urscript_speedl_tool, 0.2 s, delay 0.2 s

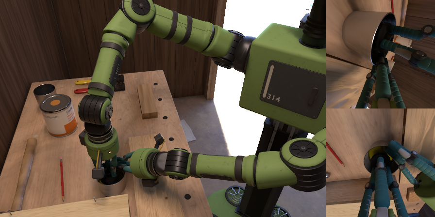R -162 639 503, 0 100 0, 82 0 58, 23. L -137 656 546, -75 50 43, -64 -70 -31, 9. Camera 712, 0 63 78, 100 1 0

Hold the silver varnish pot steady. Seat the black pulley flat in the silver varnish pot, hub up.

speedl(in_tool([-0.001, 0.000, 0.050, 0.00, 0.00, 0.00]), a=5) # right
rq_move(254) # right
speedl(in_tool([0.000, 0.000, 0.000, 0.00, 0.00, 0.00]), a=5) # left
rq_move(255) # left
